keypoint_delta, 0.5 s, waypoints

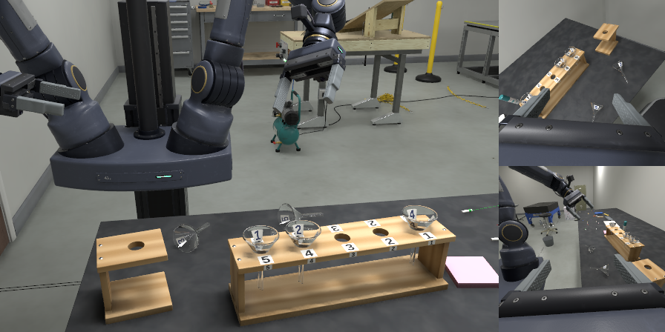R -343 219 822, 97 23 9, 10 -2 -99, 110. L 100 227 839, -29 66 -69, -72 33 61, 110. Camera 485, 0 40 92, 100 1 0

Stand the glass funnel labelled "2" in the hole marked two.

R500500500500500499500500499 L470508378609547553473558557
